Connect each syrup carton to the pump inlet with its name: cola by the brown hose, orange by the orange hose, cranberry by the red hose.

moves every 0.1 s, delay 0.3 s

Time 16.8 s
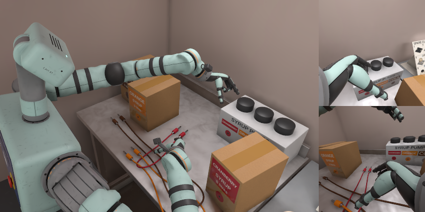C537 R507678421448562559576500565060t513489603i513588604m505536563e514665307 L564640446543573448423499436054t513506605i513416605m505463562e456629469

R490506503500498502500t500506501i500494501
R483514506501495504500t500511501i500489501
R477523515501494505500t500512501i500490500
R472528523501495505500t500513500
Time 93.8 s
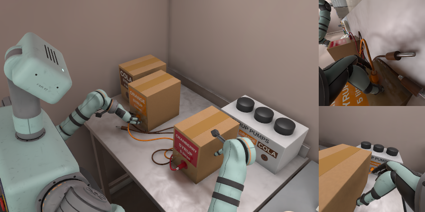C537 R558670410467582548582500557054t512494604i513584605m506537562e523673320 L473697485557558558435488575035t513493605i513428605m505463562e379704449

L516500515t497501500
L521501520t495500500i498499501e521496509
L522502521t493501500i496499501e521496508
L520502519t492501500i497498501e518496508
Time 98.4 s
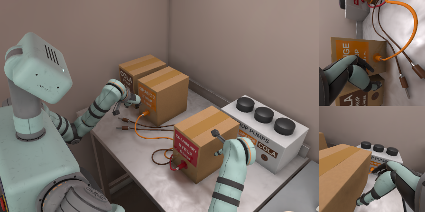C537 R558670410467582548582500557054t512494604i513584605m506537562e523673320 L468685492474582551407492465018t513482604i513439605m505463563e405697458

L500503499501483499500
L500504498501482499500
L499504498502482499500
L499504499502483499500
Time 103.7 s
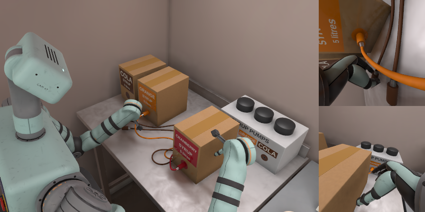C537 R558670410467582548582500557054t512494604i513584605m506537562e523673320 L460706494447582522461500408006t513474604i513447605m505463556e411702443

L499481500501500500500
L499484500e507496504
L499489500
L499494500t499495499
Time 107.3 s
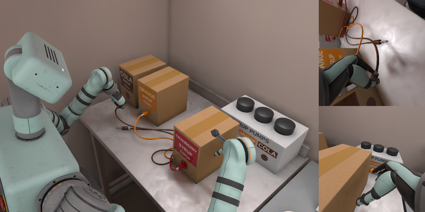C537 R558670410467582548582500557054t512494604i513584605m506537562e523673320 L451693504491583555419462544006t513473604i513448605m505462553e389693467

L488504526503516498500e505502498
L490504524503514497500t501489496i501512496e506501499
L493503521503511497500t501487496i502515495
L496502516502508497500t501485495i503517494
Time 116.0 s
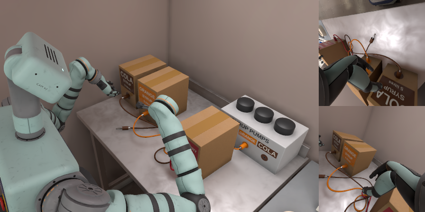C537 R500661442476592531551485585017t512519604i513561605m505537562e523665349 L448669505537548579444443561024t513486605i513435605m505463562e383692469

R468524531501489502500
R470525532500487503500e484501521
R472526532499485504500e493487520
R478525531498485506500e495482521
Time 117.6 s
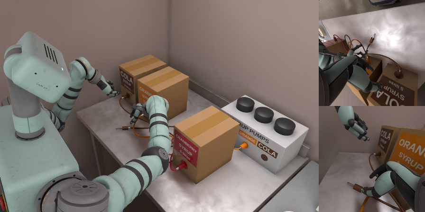C537 R468694480444582495491500600018t512518604i513561605m505537562e496660385 L448669505538548579444443561024t513486605i513435605m505463562e383692469

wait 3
R501498497 L500497498
hold
R500498497
hold
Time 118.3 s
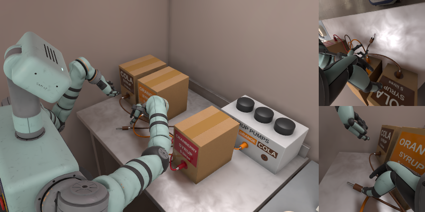C537 R468695480444583495491500600018t512518604i513561605m505537562e496659386 L448669505538548579444443561024t513486605i513435605m505463562e383692469

hold
R495507498500499500500
R490516498e495501503
R489518498e497500502
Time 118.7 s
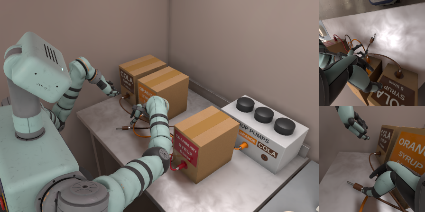C537 R469695479444583495491500600018t512518604i513561605m505537562e497660385 L448669505538548579444443561024t513486605i513435605m505463562e383691469

R490517498e496502502
R491514497e495503502
R492511497e495502502
R494507498e496500502 L500498498
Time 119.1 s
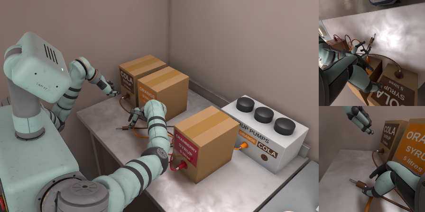C537 R466701479444583494490500599018t512518604i513561605m505537562e495660386 L448669505538548579444443561024t513486605i513435605m505463562e383691469

R497504498e497499502
hold
R499498498
hold
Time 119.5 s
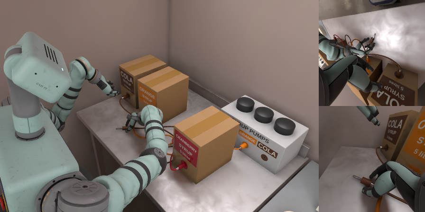C537 R462707479444583494490500599018t512518604i513561605m505537562e494661386 L448669505538548579444443561024t513486605i513435605m505463562e383691469

Rt500505500i500495500
hold
Rt500505500i500495500
Rt500504500i500495500
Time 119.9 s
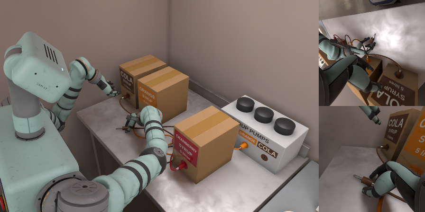C537 R462707479444583494490500599018t513518604i513561605m505537562e494661386 L448669505538548579444443561024t513486605i513435605m505463562e384691469

Rt500504500i500495500
Ri500495500
Rt500504500i500494500
Rt500503499i500495499
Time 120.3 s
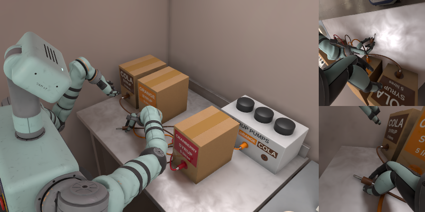C537 R462707479444583494490500599010t513523604i513555605m505537562e494661386 L448669505538548579444443561024t513486605i513435605m505463562e383691469

Rt500509498i501490497m500500498
Rt501514496i503485495m500500497
hold
Rt501514496m500500497e501495502
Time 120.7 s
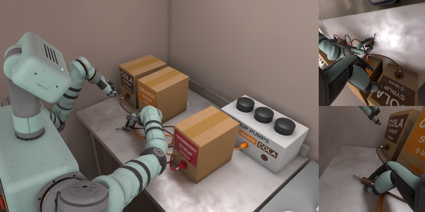C537 R462707479444583494490500599007t513525605i513552606m505537562e494661386 L448669505538548579444443561024t513486605i513435605m505463562e383691469

R500497498
Rm500500497
Re500495502
R500497498
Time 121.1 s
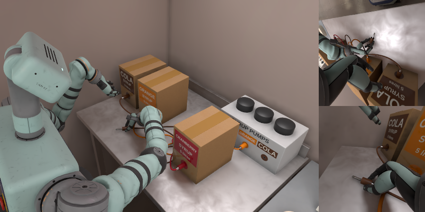C537 R462707479444583494490500599006t513525605i514550606m505537559e495660386 L448669505538548579444443561024t513486605i513435605m505463562e383691469

Rm500500498
Re500496502
hold
Rm500500498
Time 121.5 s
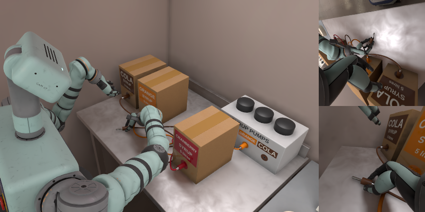C537 R462707479444583494490500599006t512525605i514550606m505537556e496658386 L448669505538548579444443561024t513486605i513435605m505463562e383691469

hold
R499497498
hold
hold
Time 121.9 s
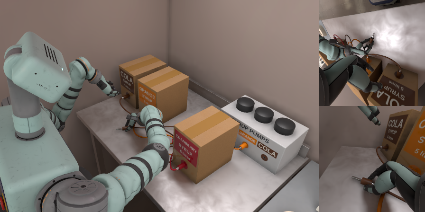C537 R462707479444582494490500599006t512525605i514550606m505537554e496657387 L448669505538548579444443561024t513486605i513435605m505463562e383691469

R500494498
R500489498
R500484498
R500480498
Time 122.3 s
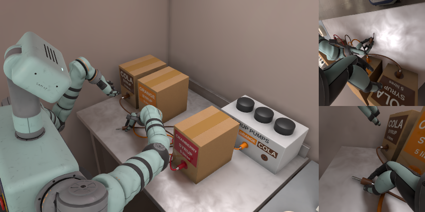C537 R462706479444583494490500599006t512525605i514550606m505537553e496657387 L448669505538548579444443561024t513486605i513435605m505463562e383691469

R499480499
R499483499
R499488498
R500493498
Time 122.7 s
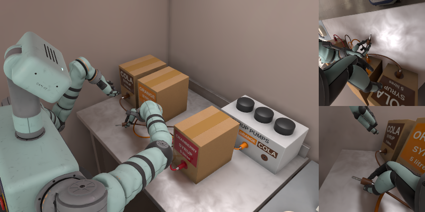C537 R462700479444583494490500599006t512525605i514550606m505537553e499654386 L448669505538548579444443561024t513486605i513435605m505463562e383691469

hold
hold
hold
R495499494499504499500t502520493i502481492m500501500
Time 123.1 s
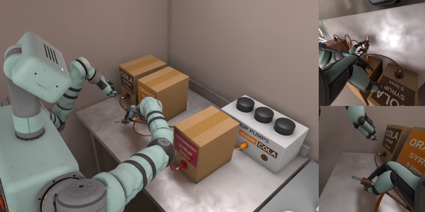C537 R462696479444583494490500599006t512525605i514550606m505537553e500651386 L448669505538548579444443561024t513486605i513435605m505463562e383691469

R492500488497509498500t503524491i503477490
R493501478496513498500t503524491i503477489e524477489
R495502468497515499500
R505504461499513501500
R514503458501510503500
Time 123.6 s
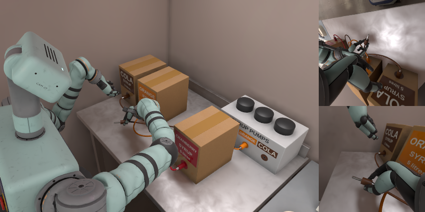C537 R460696477445583496497502600005t511526604i514550606m505538553e504649384 L448669505538548579444443561024t513486605i513435605m505463562e383691469

R520503458503509504500
R523504459504509503500
R524504459505511502500t505525490
R523503460506513502500
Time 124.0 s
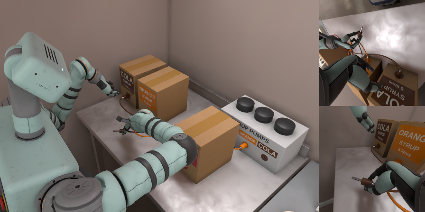C537 R462698462444583506517504599005t511526605i514550605m505538553e517638375 L448669505538548579444444561024t513486605i513435605m505463562e383692469

R521502464505516501500
R519502468504517499500
R516502472504518498500
R513502476504519497500
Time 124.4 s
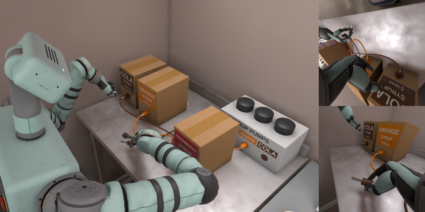C537 R473700445444579523533497594005t510526604i514550606m505538553e528651352 L448669505538548579444443561024t513486605i513435605m505463562e383692469

R512502478503519497500
R511501479502519497500
R510500480501519496500
R509500481501519496500e485522487
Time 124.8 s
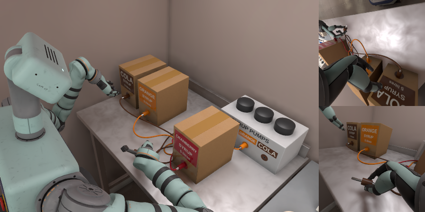C537 R480701434454578541557490582005t510526604i514550606m505538553e526666333 L448669505538548579444443561024t513486605i513435605m505463562e383692469

R509501482500519496500t506524491m500500499e484522490
R509501482499519496500e481524492
R509501481499520496500e479525494
R509501481498520496500
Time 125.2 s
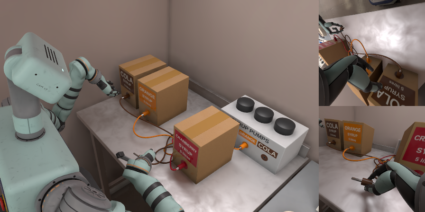C537 R484701425470579554576486563005t510526604i514550606m505538553e521676325 L448669505538548579444443561024t513486605i513435605m505463562e384692469

R510501481497519497500
R510501481497519497500t507525490
R511501480496519497500
R513501479496520498500e470522497
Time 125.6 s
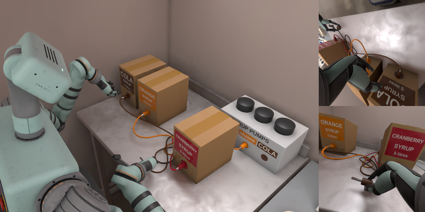C537 R489702418490580559590482539005t511526605i514550605m505538552e512686322 L448669505538548579444443561024t513486605i513435605m505463562e384692469

R514501478496520499500e468521496
R516501476495519499500e461522494
R518501475495519500500e458521494
R520501474496520501500e459517496
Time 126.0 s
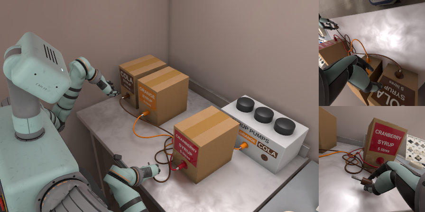C537 R494702409508583556597481514005t512526605i514550606m505538552e500696319 L448669505538548579444443561024t513486605i513435605m505463562e384692469

R523501473496519502500e464513497
R525501472497519502500e467510499
R529500471498519503500e474507501
R532500470499519503500e484504502
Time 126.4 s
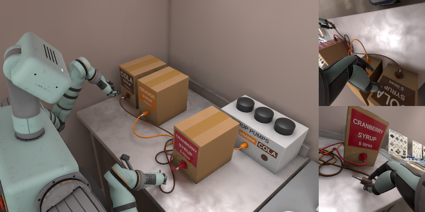C537 R502702399521585547598483487005t513526605i514550606m505538552e483705317 L448669505538548579444443561024t513486605i513435605m505463562e384692469

R533500470501519503500t503525490e491502502
R535500471502518503500e496501502
R536499472503517503500e501500503
R537498473504517502500e505499503
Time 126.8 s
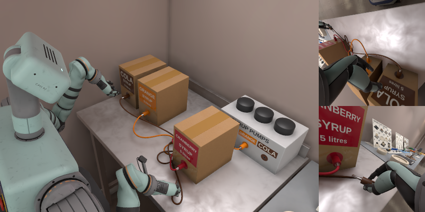C537 R515702387529587539591487461005t513526605i514550605m505538552e473708316 L448669505538548579444443561024t513486605i513435605m505463562e384692469

R539498475505516501500e508498503
R540498477506515501500e512497504
R541498480506514501500e516496505
R541498484506513500500e519495506
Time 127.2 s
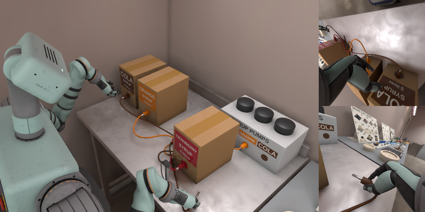C537 R530701376535586537579494439005t513526605i514550605m505538552e473708317 L448669505538548579444443561024t513486605i513435605m505463562e384692469

R542497488507512500500e522493507
R543497493507511500500t499525490e525491508
R544497499507509500500e528489510
R543498504507507500500e529488511
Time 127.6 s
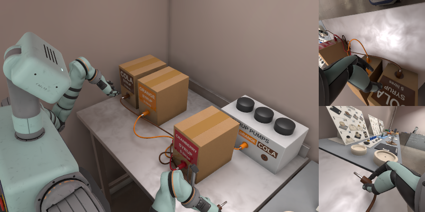C537 R548700368542582538564502424006t516525605i514549605m505538552e479706319 L448669505538548579444443561024t513486605i513435605m505463562e384692469

R541498509506505500500t497525490e529486513
R540497514506503501500e529483514
R538498519506502502500e529481516
R536498522505501502500t496525490e528479517
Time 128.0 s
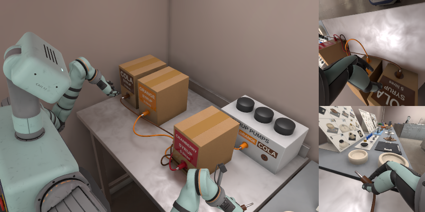C537 R568699369548578541553512416006t517525605i514549605m505538552e491702324 L448669505538548579444443561024t513486605i513435605m505463562e384692469

R534498525505499502500
R530499529506498503500
R525499533505496505500
R519499536505494507500
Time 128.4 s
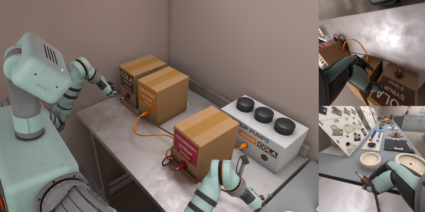C537 R584697379548575546550520416006t516525605i514549605m505538552e503694332 L448669505538548579444443561024t513486605i513435605m505463562e384692469

R508500538505492509500e515476523
R498500538504491510500
R492500532503492509500
R489500525503493508500
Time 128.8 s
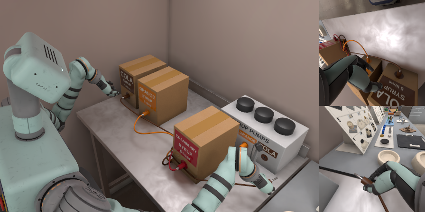C537 R595697394540574554552530420006t512525605i514549605m505538552e512683343 L448669505538548579444443561024t513486605i513435605m505463562e384692469

R490500517502494507500
R492500511501496505500
R495499506t508524491
R497499502500499501500
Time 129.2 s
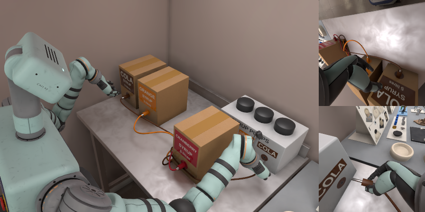C537 R592697409524575562556541428005t507526604i514549605m505538552e515676351 L448669505538548579444443561024t513486605i513435605m505463562e383692469

hold
hold
Rt509524491i503479490
hold
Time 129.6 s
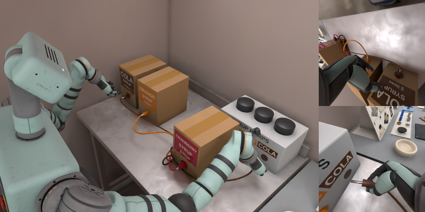C537 R590697413519575563557544431004t506526604i514549605m505538552e514675354 L448669505538548579444443561024t513486605i513435605m505463562e383692469

hold
Rt510525490
hold
R499499499
